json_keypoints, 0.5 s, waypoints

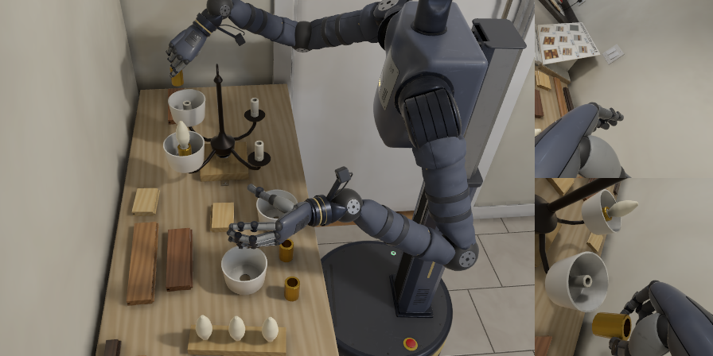R 683 -212 1071, 54 -19 -82, 33 94 0, 17, tips 15 24 124, 15 68 125, 7 45 62, -11 42 56, -22 42 51. L 451 386 1130, 96 -25 13, -25 -97 -1, 96, tips 15 12 123, 21 -106 124, 4 -106 125, -13 -107 122, -28 -104 102. Base. Camera 389 1093 1894, 2 -72 -69, -100 -3 0
{"right": {"points": [617.8, -188.6, 1168.8, 676.9, -229.2, 1070.8, 689.4, -194.0, 1070.9], "thumb": [15.1, 24.3, 124.2], "index": [15.1, 68.5, 125.2], "middle": [6.6, 44.8, 62.4], "ring": [-10.5, 42.2, 55.9], "little": [-22.0, 41.9, 51.1]}, "left": {"points": [335.8, 415.5, 1114.7, 436.4, 329.5, 1129.7, 465.4, 441.8, 1130.9], "thumb": [15.0, 12.0, 123.1], "index": [21.1, -105.6, 124.2], "middle": [4.0, -106.2, 125.3], "ring": [-12.6, -106.9, 121.5], "little": [-28.2, -104.4, 102.2]}, "base": [0.0, 0.0, 0.000]}

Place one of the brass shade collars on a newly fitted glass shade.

{"right": {"points": [587.6, -125.2, 1165.8, 648.5, -159.4, 1067.6, 656.0, -138.8, 1067.6], "thumb": [16.0, 41.1, 120.1], "index": [17.1, 53.5, 121.5], "middle": [6.6, 44.8, 62.3], "ring": [-10.8, 42.4, 55.6], "little": [-21.4, 41.1, 51.3]}, "left": {"points": [336.3, 416.9, 1113.8, 437.1, 331.0, 1128.9, 466.0, 443.3, 1129.9]}, "base": [0.2, 0.0, 0.000]}
